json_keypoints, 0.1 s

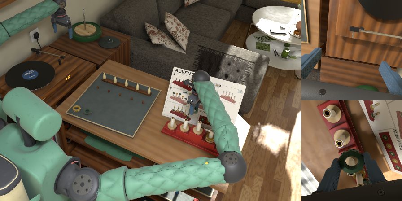R 773 -398 202, 0 1 -100, 99 -13 0, 43. L 859 545 290, 0 0 -100, 0 100 0, 110. Camera -398 -708 1361, 66 32 -69, 49 -87 6
{"right": {"points": [773.1, -398.3, 321.7, 741.8, -393.6, 201.7, 804.5, -401.8, 201.7]}, "left": {"points": [859.6, 544.9, 410.3, 859.3, 609.8, 290.3, 859.3, 479.8, 290.4]}}

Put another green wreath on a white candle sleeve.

{"right": {"points": [760.3, -446.8, 325.4, 733.2, -445.6, 205.4, 787.2, -447.1, 205.4]}, "left": {"points": [859.7, 544.3, 410.6, 859.3, 609.5, 290.6, 859.3, 479.5, 290.5]}}
